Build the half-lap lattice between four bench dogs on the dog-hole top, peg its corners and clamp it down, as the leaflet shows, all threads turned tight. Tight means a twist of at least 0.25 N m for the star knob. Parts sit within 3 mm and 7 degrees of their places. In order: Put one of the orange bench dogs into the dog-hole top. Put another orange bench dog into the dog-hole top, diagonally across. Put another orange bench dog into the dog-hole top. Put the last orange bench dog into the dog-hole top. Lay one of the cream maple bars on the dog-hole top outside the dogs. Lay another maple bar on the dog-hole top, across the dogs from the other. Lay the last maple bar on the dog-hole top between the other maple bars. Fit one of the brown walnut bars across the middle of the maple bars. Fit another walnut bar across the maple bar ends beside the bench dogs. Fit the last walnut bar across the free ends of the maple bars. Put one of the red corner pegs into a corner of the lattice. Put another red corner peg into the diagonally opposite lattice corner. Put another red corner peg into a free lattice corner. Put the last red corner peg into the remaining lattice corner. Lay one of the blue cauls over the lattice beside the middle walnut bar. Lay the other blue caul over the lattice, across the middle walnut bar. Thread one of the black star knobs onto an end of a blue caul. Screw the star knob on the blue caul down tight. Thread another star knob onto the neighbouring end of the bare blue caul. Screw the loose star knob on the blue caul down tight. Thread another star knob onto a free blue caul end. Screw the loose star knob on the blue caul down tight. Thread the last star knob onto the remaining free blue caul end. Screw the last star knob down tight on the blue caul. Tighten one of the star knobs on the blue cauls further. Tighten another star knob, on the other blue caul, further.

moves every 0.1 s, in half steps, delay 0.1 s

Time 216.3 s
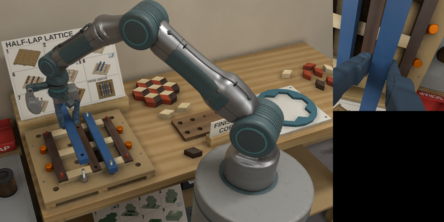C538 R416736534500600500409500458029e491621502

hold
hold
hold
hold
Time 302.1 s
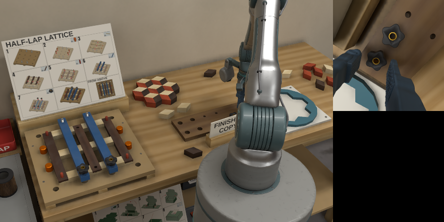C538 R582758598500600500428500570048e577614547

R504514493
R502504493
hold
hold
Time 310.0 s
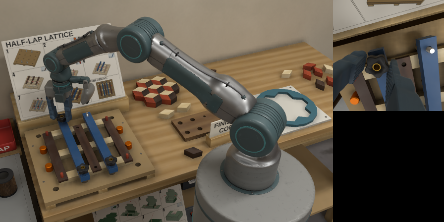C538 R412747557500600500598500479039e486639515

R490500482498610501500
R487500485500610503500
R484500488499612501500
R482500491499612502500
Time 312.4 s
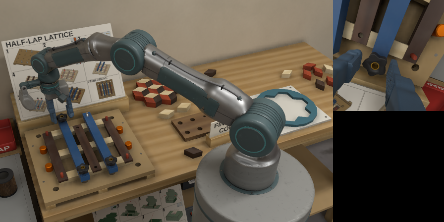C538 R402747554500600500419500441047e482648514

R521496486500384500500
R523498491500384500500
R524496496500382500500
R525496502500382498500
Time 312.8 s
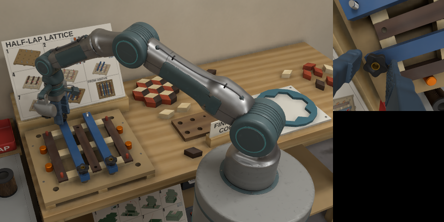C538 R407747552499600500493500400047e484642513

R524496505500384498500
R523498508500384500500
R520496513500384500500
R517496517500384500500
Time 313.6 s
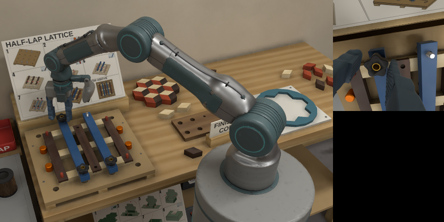C538 R412747558500600500599500510047e487639516

R495498515500390500484
R494498508502432501500
R499496502502476501500
hold
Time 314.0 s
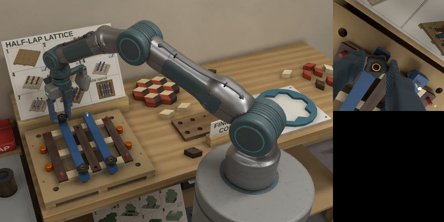C538 R411747561500600500574500567040e486642517

R503496497500508500500
R507496490500548500500
R509496484499592502500
R507496478499614502500
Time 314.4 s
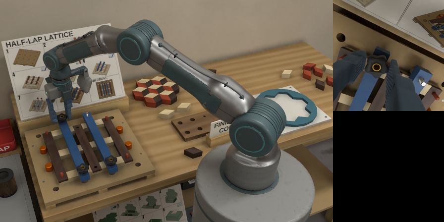C538 R411747560500600500583500556040e486642517

R505496478499618502500
R500496478500616502500
R495496478498616502500
R491496482499616502500
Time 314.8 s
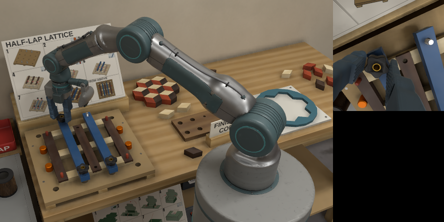C538 R412747556500600500596500474040e486639515

R487496484499616503500
R484496487500616503500
R482496491500616503500
R482496496501616503500
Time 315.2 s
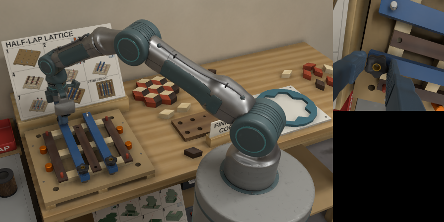C538 R409747553501600500532500405040e485640513

R482496500502616502500
R482496504502616502500
R483496508502616502500
R486496513504616503500
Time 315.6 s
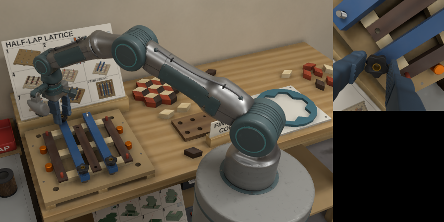C538 R405747553501600499448500415040e483644513

R489496516502616503500
R495496519502616501500
R498496517502608501500
R501496511502568501500
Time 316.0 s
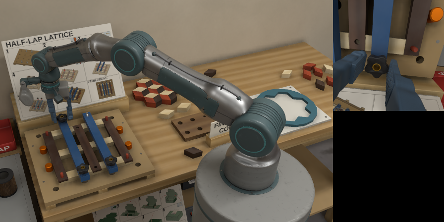C538 R402747556500600499401500484040e482649515

R502496504502526500500
hold
hold
R502496500500498500510
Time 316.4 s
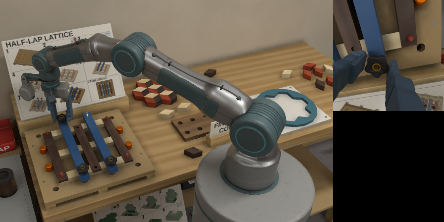C538 R402747558500600500400500505040e482651515

R502496500500498500507
hold
hold
R504496496500492500500
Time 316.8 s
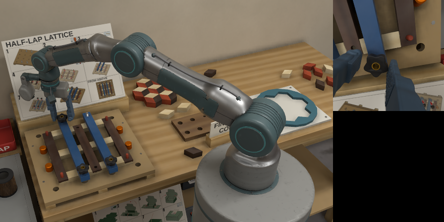C538 R402747558500600500400500504047e482651515

R504496488500452500500
R506496480500408500500
R510496479500388500500
R515496480500384500500
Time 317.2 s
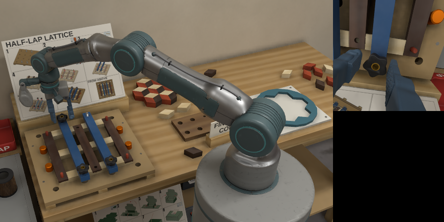C538 R402747555500600500408500460047e481649514

R519498483500382500500
R521496486500382500500
R523496491500384500500
R524496495500384500500
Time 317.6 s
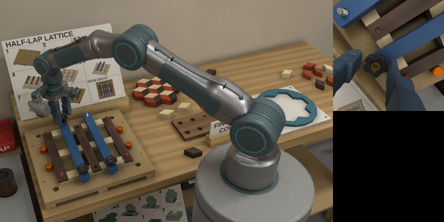C538 R406747552500600500472500404047e483643513

R524496500500384500500
R524496505500384500500
R522496510500384500500
R519498515501384498500
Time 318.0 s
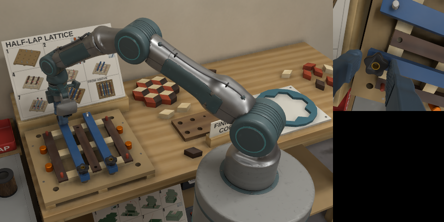C538 R410747553499600500555500417047e485638513

R517496517501384498500
R512496519500384500500
R508496521500384500500
R503498520500382500500
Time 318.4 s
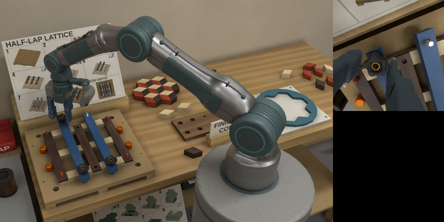C538 R413747557499600499599500488047e487638515

R496498518502382500500
R492496517502392500484
R496496509500432500500
R499496502500476500500
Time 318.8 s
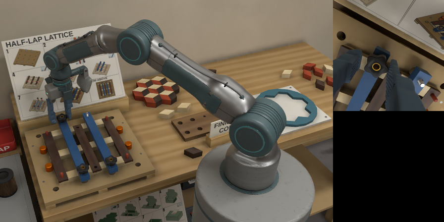C538 R411747561500600500577500564047e486642517

hold
hold
hold
R506496497500508500500
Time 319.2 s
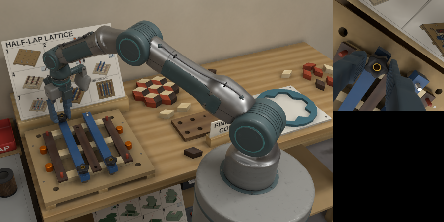C538 R411747561500600500574500567039e486643517

R508496491501548501500
R510496485502592501500
R509496479499612502500
R505496478497616501500
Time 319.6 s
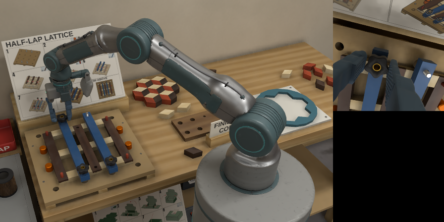C538 R412747559500600501596500527039e486640516

R500496478498616502500
R497496478498616502500
R493496481499616502500
R489496483499616503500
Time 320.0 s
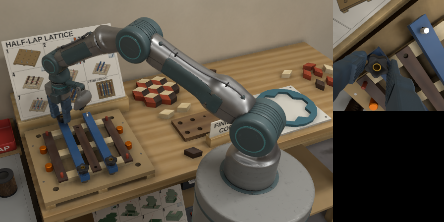C538 R411747555500600500583500444039e486639514

R486496486500616503500
R483496489500616503500
R482496496501616503500
R482496500502616502500
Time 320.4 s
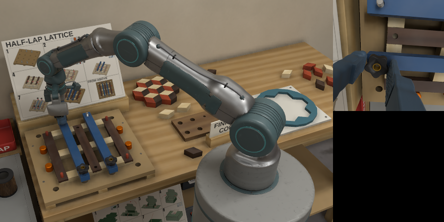C538 R408747553501600500511500401039e484641513

R482496504502616502500
R483496508500616502500
R488496512502616504500
R491496514502616503500
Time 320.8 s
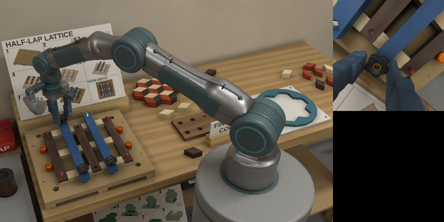C538 R404747554501600499431500428039e482646514

R494496516502618501500
R498496517502610501500
R501496511502568501500
R502496504502524500500
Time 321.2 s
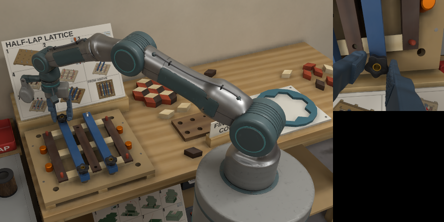C538 R402747557500600499400500500039e482650515

hold
hold
R502496500500500500510
R502496500500500500508
hold
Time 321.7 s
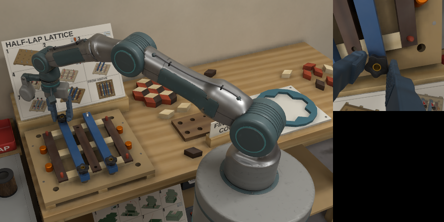C538 R402747558500600500400500504039e482651515

R504498498
R504498496500492500500
R503498488500450500500
R505496480500408500500
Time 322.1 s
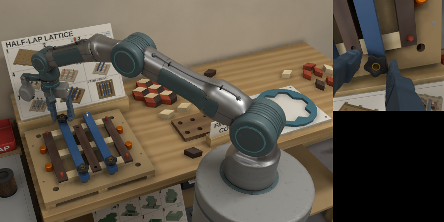C538 R402747558500600500400500503047e481651515

R510496479500388500500
R514496481500384500500
R519496483500382500500
R521496486500382500500
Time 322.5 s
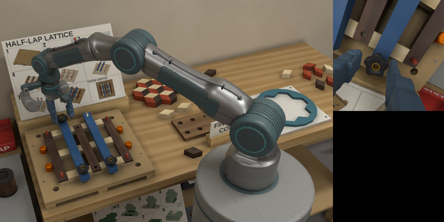C538 R403748554500600500426500433047e482647513

R525496490500384500500
R524496495500384500500
R524496500500384500500
R524496505500384498500
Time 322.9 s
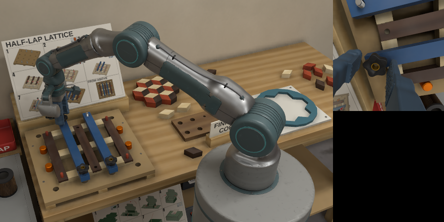C538 R407748552499600500493500400047e484640513

R522496510501384498500
R519498515500384500500
R517498517500384500500
R512496519500382500500
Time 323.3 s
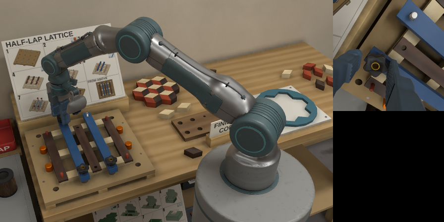C538 R411748554499600500579500439047e486638514

R507496519500382500500
R502496520502384500500
R496496520502384500500
R492496517500392500484
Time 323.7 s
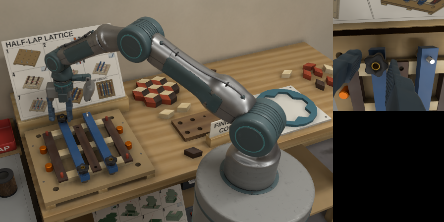C538 R413747558500600499598500521047e487639516

R496498509500432500500
R500498500502484501500
R508498491502544501500
R512498484500592500500
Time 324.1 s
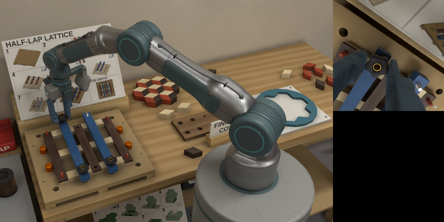C538 R411747561500600499575501566038e486642517

R510498478500614500500
R507498477500618500500
R502498478498616500500
R497498478498616500500
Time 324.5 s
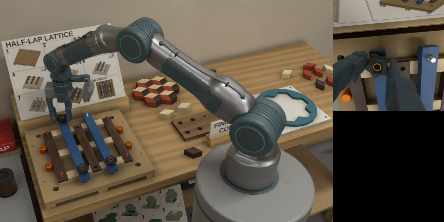C538 R412747558500600500600500506038e486639515

R493498481499616502500
R491498482499616503500
R486498486498618501500
R485498491499618502500
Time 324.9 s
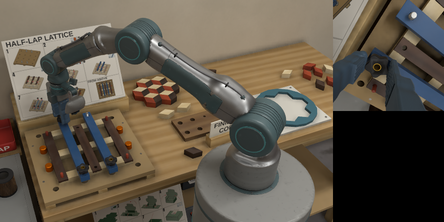C538 R411747554500600500569500428038e485639513

R483498494499616502500
R482498498500616502500
R484498504500616502500
R485498507500616502500
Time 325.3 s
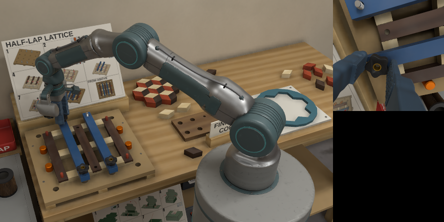C538 R406748553501600500478500402038e483643513

R487498510501616502500
R491498515501616502500
R494498516502616501500
R498498517502610501500
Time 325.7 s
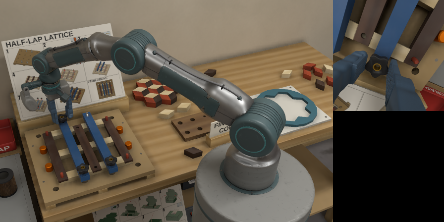C538 R403748555500600499411500454038e482648514

R501498511502570501500
hold
hold
hold
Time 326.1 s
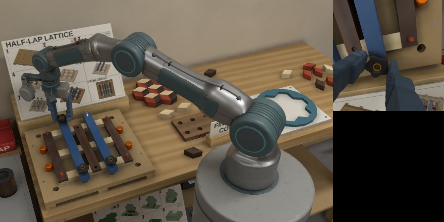C538 R402748557500600499400500504038e482651516

R502498500502500500510
R500498498502492500509
R500498490502452502500
R504496482500408500500
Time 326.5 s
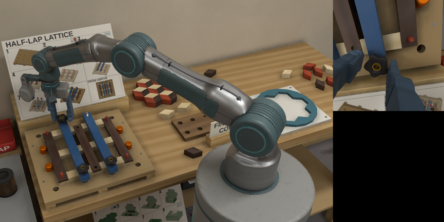C538 R402748557500600500400500502044e481651515

R510494479500386500500
R515494480500384500500
R519496483500384500500
R521496486500384500500
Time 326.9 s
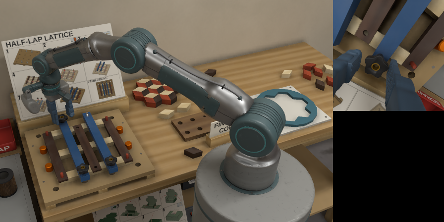C538 R403748554500600500426500433047e482646513

R523496491500384500500
R524496494500382500500
R524496500500382500500
R526496505500384500500
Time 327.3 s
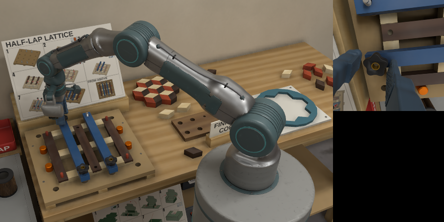C538 R408748552499600500515500401047e484641513

R522496510500384500500
R519498515501384498500
R516498518501384498500
R512496519500384500500
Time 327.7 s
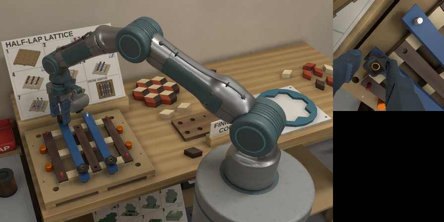C538 R412748555500600499585500448047e486638514

R507496519500384500500
R502496520502384500500
R498498518502384500500
R495496515500390500484
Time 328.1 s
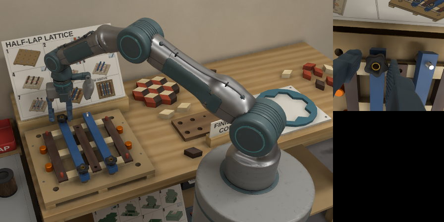C538 R412748559500600500595500531047e486640516

R496496509500432500500
R500498500500484500500
R505498491502544501500
R510498485502592501500
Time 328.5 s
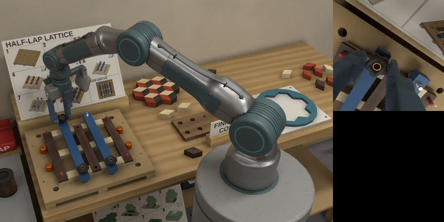C538 R411748560500600499578500562039e486643517

R509498480500614500500
R505498478497618501500
R502498478498616502500
R497498478498616502500
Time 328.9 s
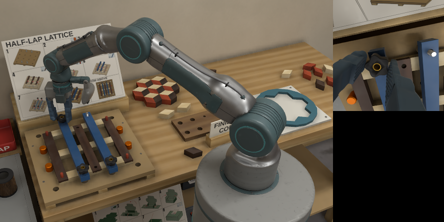C538 R412748557500600500599500484039e486639515

R493498481498616501500
R489496483498616501500
R487496488498616501500
R485496491499618502500
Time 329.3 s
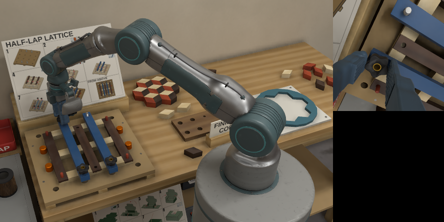C538 R410748553500600500552500415038e485639514

R483496494499618502500
R484496499500616502500
R484496504500616502500
R485496507500616502500
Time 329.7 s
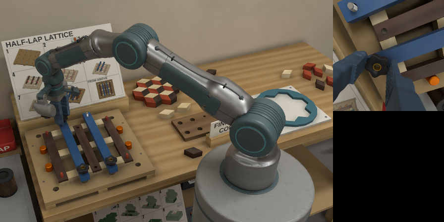C538 R406748553500600500478500402038e483643513

R487496510501616502500
R491496515501616502500
R494496516502616501500
R498496517502608501500
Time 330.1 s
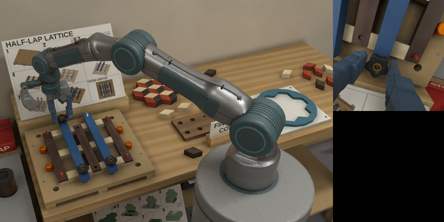C538 R403748555500600500411500454038e482648514

R501496511502568501500
R502496504502526502500
hold
hold
